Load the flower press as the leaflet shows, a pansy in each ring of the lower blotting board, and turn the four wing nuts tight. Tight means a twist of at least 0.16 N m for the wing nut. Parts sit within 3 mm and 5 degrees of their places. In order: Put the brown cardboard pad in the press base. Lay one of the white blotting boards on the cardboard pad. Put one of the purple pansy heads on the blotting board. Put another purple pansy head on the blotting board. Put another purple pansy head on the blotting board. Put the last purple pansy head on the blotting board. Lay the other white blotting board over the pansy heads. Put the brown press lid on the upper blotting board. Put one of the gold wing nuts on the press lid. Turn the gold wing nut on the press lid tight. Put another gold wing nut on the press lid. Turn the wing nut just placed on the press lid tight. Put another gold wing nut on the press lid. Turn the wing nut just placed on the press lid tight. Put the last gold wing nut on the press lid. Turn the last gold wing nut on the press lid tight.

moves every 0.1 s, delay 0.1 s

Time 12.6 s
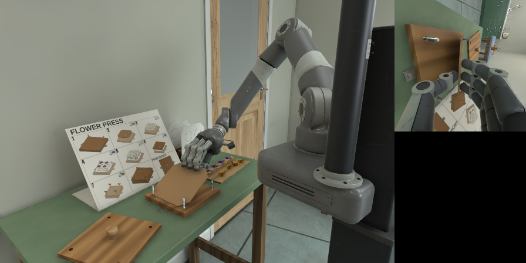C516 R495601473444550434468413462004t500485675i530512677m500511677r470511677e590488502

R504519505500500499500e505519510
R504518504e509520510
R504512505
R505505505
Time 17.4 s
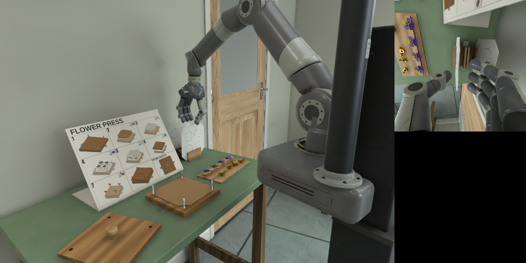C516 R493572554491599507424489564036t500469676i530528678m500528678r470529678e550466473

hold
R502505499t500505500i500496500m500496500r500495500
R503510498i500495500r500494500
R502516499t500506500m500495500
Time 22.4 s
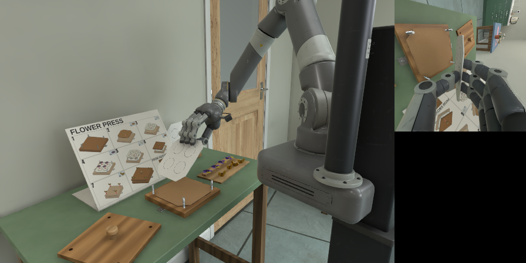C516 R493577477441555441457417465000t500489675i530509677m500509677r470507678e582462479

R499515487499493505500
R500513496e503513514
R501508499500499500500e504508508
hold
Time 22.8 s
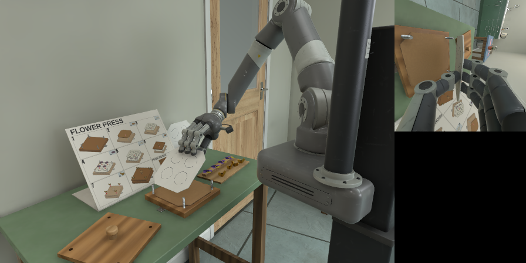C516 R492584470444550434468413462000t500489675i530509677m500509677r470507678e583470488

hold
hold
R499505499501499501500
R498510499e504511511
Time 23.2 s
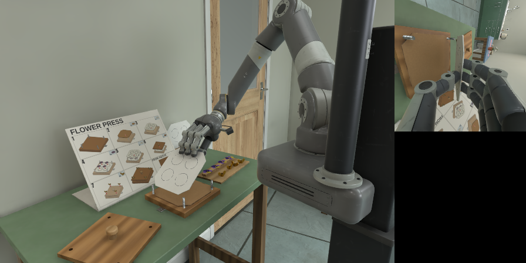C516 R493584470444550434468413461000t500489675i530509677m500509677r470507678e583471489

R498516499501499501500e509518517
R500519500e510521518
R500515500e508517514
R500509500e505511508
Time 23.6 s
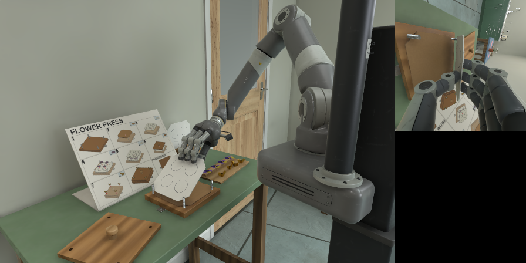C516 R492591470445550433470413460000t500489675i530509677m500509677r470507678e587479496

R500504500e503506504
hold
hold
hold
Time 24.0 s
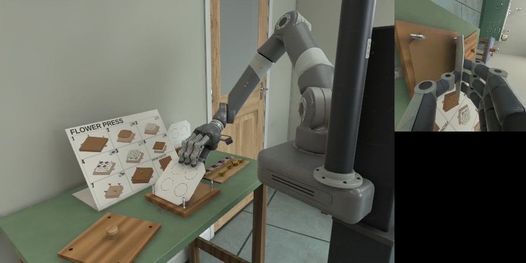C516 R492593470445550433470413460000t500489675i530509677m500509677r470507678e588480497

R503505502t500513494i500493497m500494498r500492497
R505511505t500505498i500498499m500498499r500497499e507512508
R506516507t500499500i500501500m500501500r500501500e512518512
R506518508t500498500i500502500m500502500r500502500e508520512
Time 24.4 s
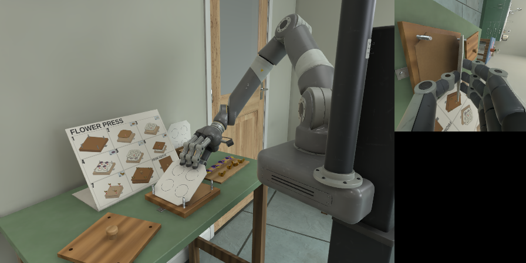C516 R494597471445550433470413460000t500488676i530510678m500509677r470508678e590485500

R506519507t500497500i500503500m500503500r500503500
R505520505t500496500i500504500m500504500r500504500
R504519504t500495499i500505500m500505500r500508499e505518510
R503516504t500496500r500506500e509518509
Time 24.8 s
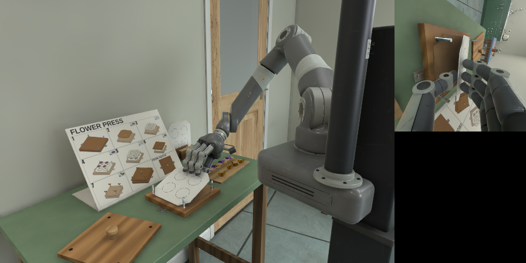C516 R496606474445550433470413460007t500483676i530514678m500513677r470513678e592493505

R504510505m500503501r500504500e508513506
R506504506
R506501507
R505500507
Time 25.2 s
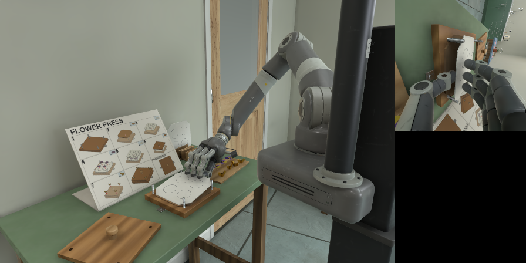C516 R498609477445550433470413460012t500481676i530516678m500516678r470516678e595497507

R505500507
R506500506
R507499507
R507497508
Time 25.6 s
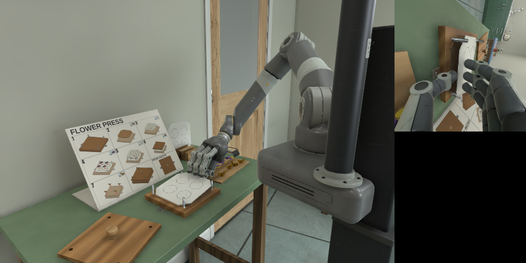C516 R500609479445550433470413460012t500481676i530516678m500516678r470516678e596497506

R507490508
R506481507
R505469505
R503460503
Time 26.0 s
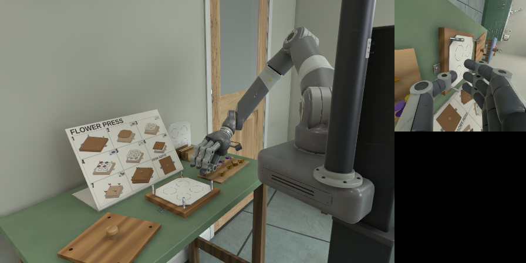C516 R503600483444550434470414460012t500481676i530516678m500516678r470516678e600490502

R501457502e501469479
R501461501
R500470501
R501481501
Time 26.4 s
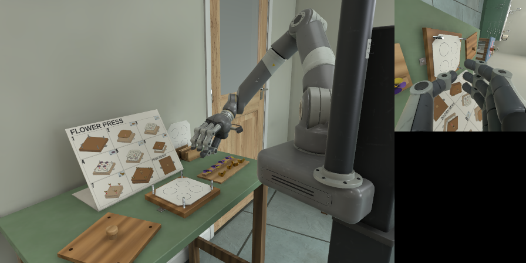C516 R504584484445551434469414459012t500481676i530516678m500516678r470516678e601477493

R500491500
hold
hold
hold
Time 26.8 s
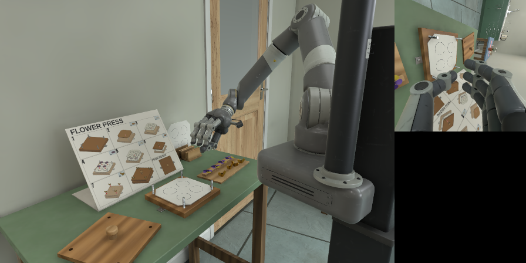C516 R504581484445550434470414460012t500481676i530516678m500516678r470516678e601476492

Ri500501501m500501500r500501500
Rt500489504i500516505m500511503r500516504
Rt500467508i500553506m500534507r500549506
Rt500446505i500584493m500553504r500581495
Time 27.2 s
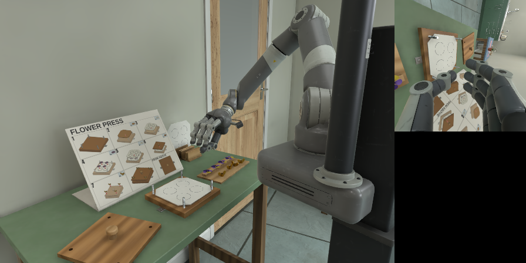C516 R504581484445550434470413460032t500472679i530533683m500528682r470532683e601477493

Rt500440498i500587477m500562497r500581483
Rt500452493i500559475m500545493r500562474
Rr500533480
Ri500513490r500518487
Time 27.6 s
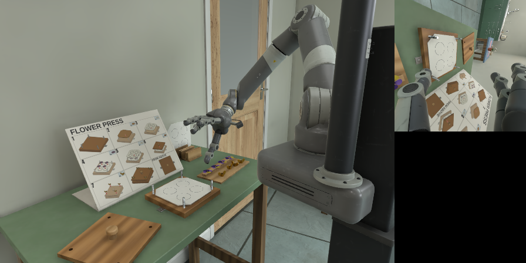C516 R504581484445550433470413460151t500414678i530619662m500588679r470616663e601477493

Rt500493498r500508494
R500499500t500501499m500497500
R501495501t500510499m500488500
R502492503501501498500
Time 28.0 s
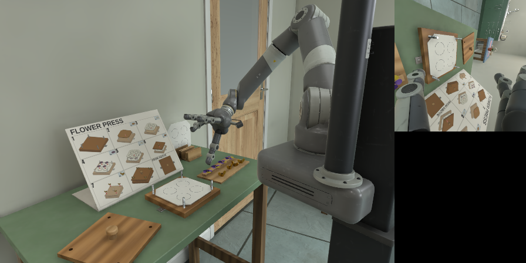C516 R504581484445550434470413460149t500412677i530624658m500585679r470625657e601476492

R504497508503503495500t500509499m500490499
R507504511505504493500t500508499m500490499
R508508513505505492500t500508500m500489500
R508508514505506491500t500507500m500488500
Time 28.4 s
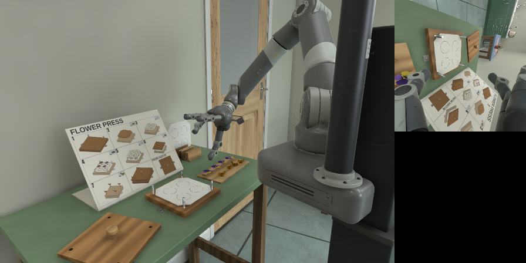C516 R507582489446559440459419457124t500424676i530624657m500571678r470625657e599471487

R507508514505505491500t500507500m500488500
R507508513505505491500t500507500m500488500
R508509514506505491500t500507499m500488500
R508509513506505492500t500508499m500488500
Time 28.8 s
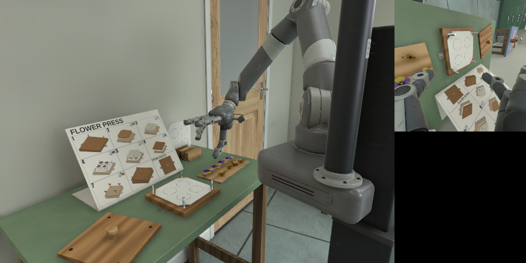C516 R510586495450571450445430455102t500431676i530624657m500557678r470625657e595466483

R507508513506506492500t500508499m500488497
R507509513506506491500t500509500m500488492
R507509514506505491500t500510500m500488486
R507509514505505491500t500510500m500488485
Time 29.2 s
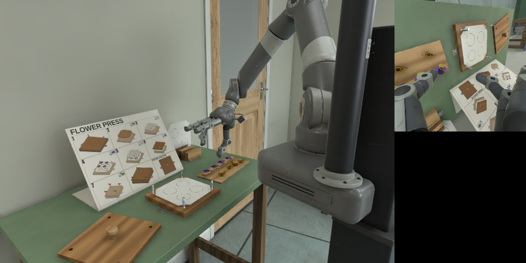C516 R513590501456581460433441454077t500441676i530624657m500540670r470625657e591463480

R508510514505505491500t500510500m500496492
R507510513506505491500t500511496m500496495
R506510513506505491500t500512490m500498498
R507510513506506491500t500512486
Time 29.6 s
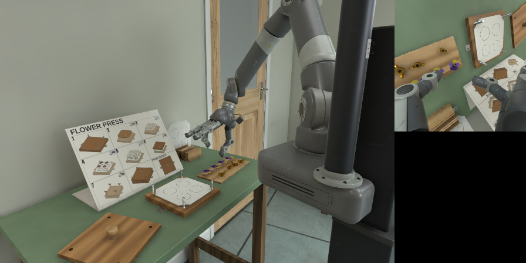C516 R517595508465589470423454456056t500454673i530624657m500533661r470625657e585461478

R508511514506506492500t500512485
R508511513506505492500t500506496i500499501m500497499r500499501
R507511513506505491500t500498502i500500499m500499500r500500499
R506512513506505491500t500499499
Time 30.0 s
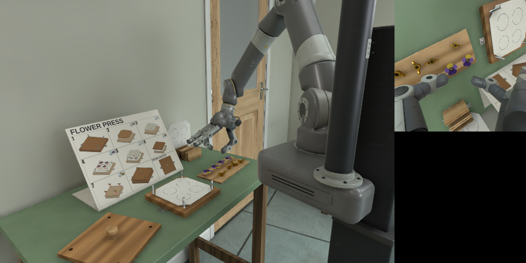C516 R520600514474595481414468460044t500464662i530624658m500531660r470624658e579460477

R506512514505505491500t500501496
R507512514505505491500t500503496
R507512514506505491500t500500501i500503497m500498500r500503497
R507512513506506491500t500502500i500505495m500501500r500505496
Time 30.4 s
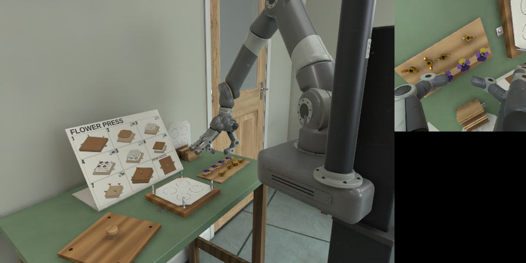C516 R523606521486598490408483465044t500464659i530619662m500531660r470619662e571462477

R507512513506506491500t500499500i500504496m500499500r500504496
R507512513506505491500t500502498i500506495m500501500r500503497
R505510511505504493500t500501499m500501500r500505496
R503507508504503495500i500503497r500505496
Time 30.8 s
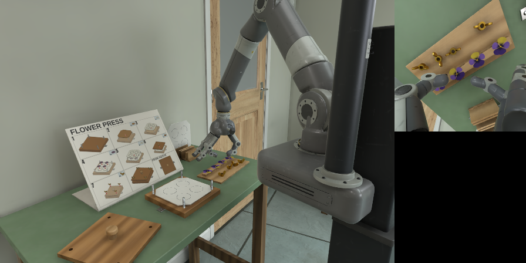C516 R526611527497600498404497472043t500465658i530622660m500531660r470619662e562464477

R503503504502501497500i500503497
hold
hold
Rr500501499
R499501499
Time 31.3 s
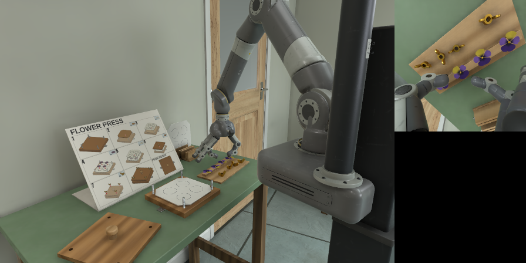C516 R527612528500600500404500473043t500465658i530624657m500532660r470624657e560465477

R499504499
R499507499
R499510500
R500511500
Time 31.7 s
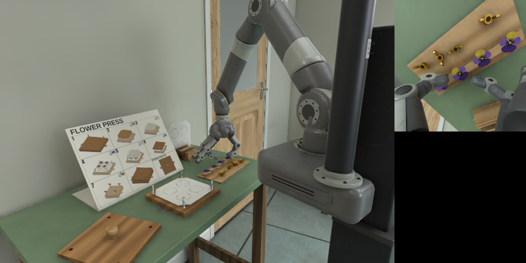C516 R527614527500600500404500473043t500465658i530624657m500532660r470625657e559466478

R500509500
R500507500
R500504500
hold
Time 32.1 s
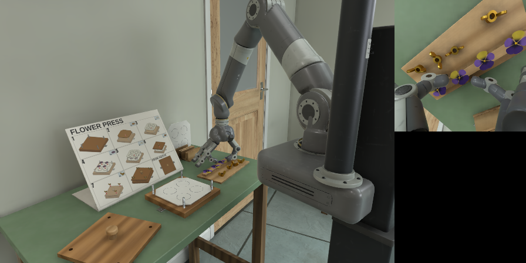C516 R527618527500600500404500473043t500465658i530624657m500532660r470625657e558468480

hold
Rt500506500m500496500
Rm500495500
Rt500506500m500495500
R500500500500500499500t500504500m500495500
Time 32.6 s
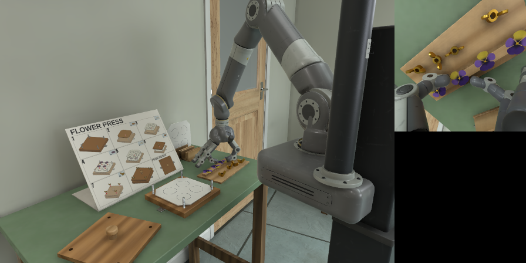C516 R527618528500600500404500473036t500470658i530624657m500529660r470625657e558468480

Rt500503500m500495500
Rt500499499i500499501m500498499r500498501
Ri500496504r500496503
Ri500494505r500494505
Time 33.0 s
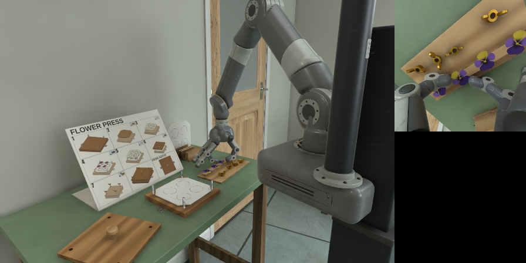C516 R527618527501600500404501473033t500470658i530624657m500527660r470623658e557468480

Rt500501499m500498500
Ri500498502r500496504
Ri500497502r500496503
R500499500
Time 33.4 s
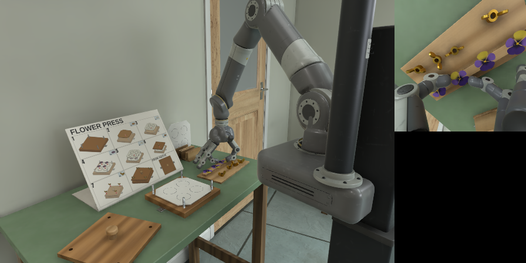C516 R527618528501600500404501473033t500470658i530620661m500526660r470619662e557468480

R500494500i500498501r500499500
R499488498t500502500i500499501r500499500
R492483490500502500500
R484482480500504500500
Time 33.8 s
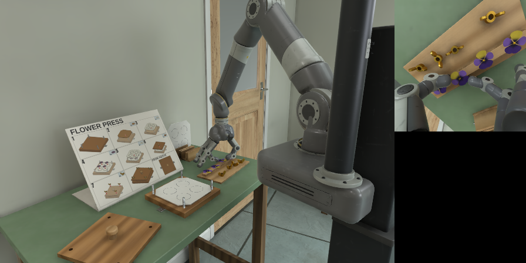C516 R526614527501600500404501474033t500470658i530617664m500526660r470615664e558465476

R475486470500506500500
R469490463500508500500
R467493460500508500500
R467493459499508500500
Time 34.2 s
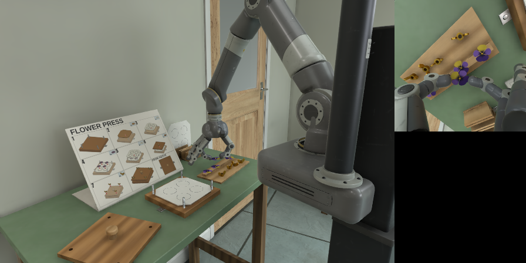C516 R515608513500600501401500484033t500470658i530616664m500526660r470615664e552460466

R467494459499508500500
R467496458499508500500
R467498459500508500500
R467499459500508500500e481499476
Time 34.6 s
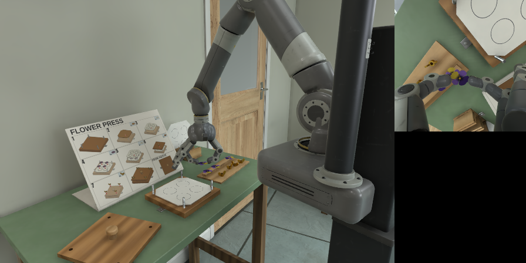C516 R502606496500600500400500495033t500470658i530616664m500526660r470615664e547458458

R467499460499508501500
R468500462499507501500
R476507470500505500500
R484513480500504500500
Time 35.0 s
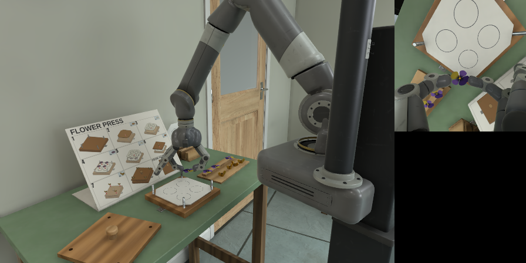C516 R486606476500600500400500508033t500470658i530616664m500526660r470615664e537459447

R492515491
R498515497
R500513500
R501511500
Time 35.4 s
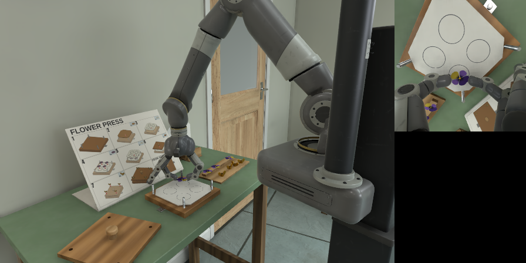C516 R483613472501600500401501511033t500470658i530616664m500526660r470615664e532463448

hold
hold
R500500500
hold
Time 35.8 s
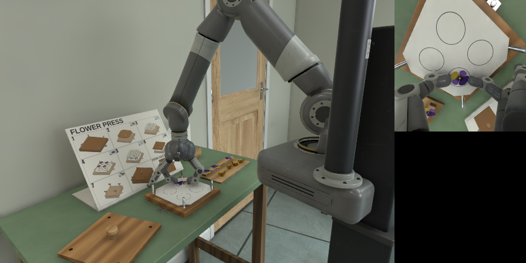C516 R483615473500600500401500511033t500470658i530616664m500526660r470615664e532463448

Rt500501500
Rm500499500
Rt500499500m500501500
Rt500498500m500503500
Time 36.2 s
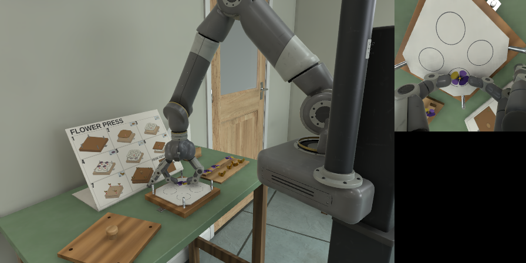C516 R483615472500600500401500511033t500470658i530616664m500526660r470615664e532463448

Rt500496500m500504500
Rt500496500i500504497m500505500r500504497
Ri500506495r500507495
Ri500507494r500507495
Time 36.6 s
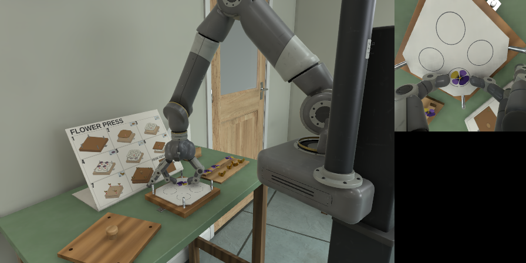C516 R483615473500600500401500511041t500467658i530619662m500531660r470618662e532463448

Rr500506496
Ri500504497r500504497
hold
hold
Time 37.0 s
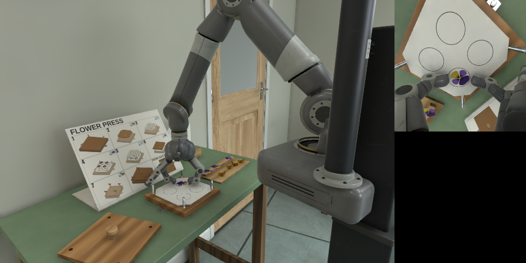C516 R483615473500600500401500511043t500466658i530625657m500532660r470625657e532463448

R500499500
R500494500i500502498
R501489501i500502498
R506483507500498500500
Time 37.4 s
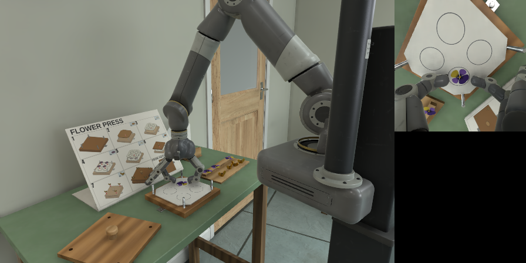C516 R483613473500600500401500511043t500466658i530623659m500532660r470625657e533462448

R512478514500496500500
R521478524500493500500i500503497
R527481531500490500500
R529486535500489500500
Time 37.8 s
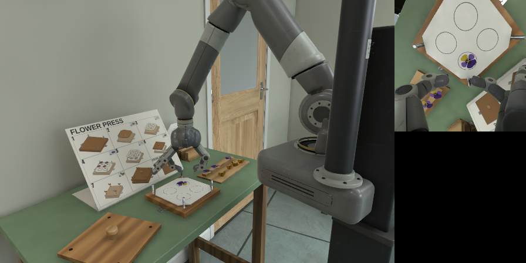C516 R492604483500600500400500500043t500466658i530623659m500532660r470625657e544457450

R531491536500488499500
R531499536500488499500
R530506536500489500500
R530513535500489500500
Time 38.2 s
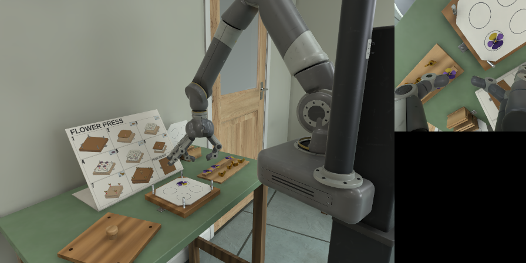C516 R505603499500600500402500482043t500466658i530622659m500532660r470625657e552456458

R529518533500490500500
R525518529500491500500
R520515524501493500500
R514510517501495499500
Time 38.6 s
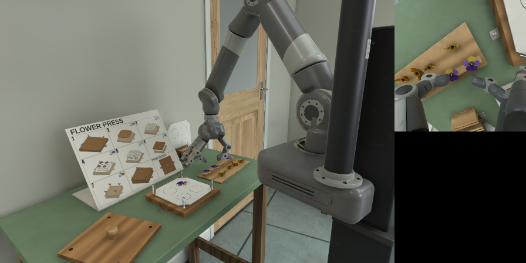C516 R515609511499600499405499469043t500466658i530622659m500532660r470625657e554460467

R509506510501497499500
R504503504
hold
hold
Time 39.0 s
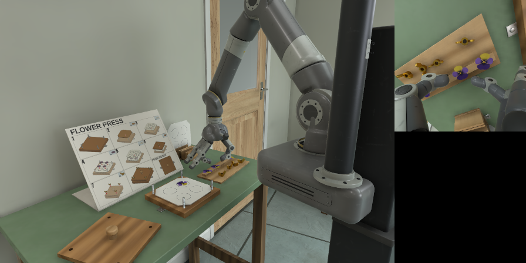C516 R518612515500600500406500465043t500466658i530622659m500532660r470625657e555462471

hold
R499503501
R499507500500499500500
R499510500
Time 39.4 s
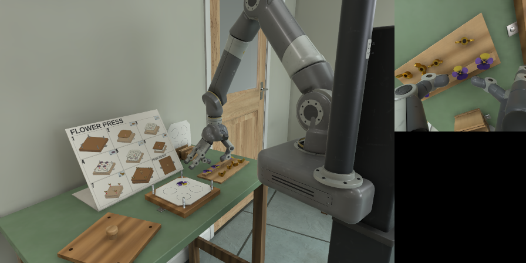C516 R518613515500600500406500465043t500466658i530622659m500532660r470625657e554463472

R500511500
R500509500
R500507500500500501500
hold
